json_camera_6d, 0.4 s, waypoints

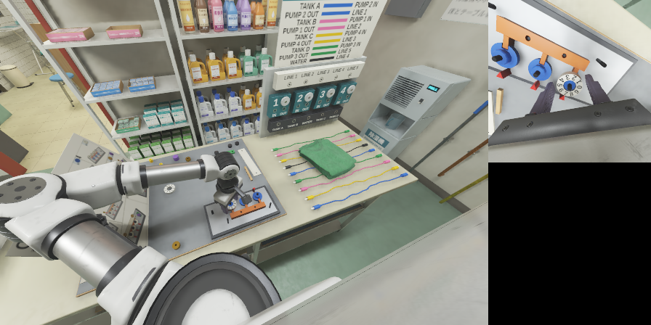R -53 161 634, 0 68 73, -51 63 -59, 59. Base. Camera 630, 0 -68 -73
{"arm": {"position": [-0.053, 0.161, 0.634], "rotation": [0.862, 0.372, -0.345, -0.508, 0.632, -0.585], "gripper": 0.059}, "base": [0.000, 0.000, 0.000]}

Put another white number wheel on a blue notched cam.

{"arm": {"position": [-0.066, 0.137, 0.614], "rotation": [0.892, 0.331, -0.307, -0.452, 0.655, -0.606], "gripper": 0.059}, "base": [0.000, 0.000, 0.000]}
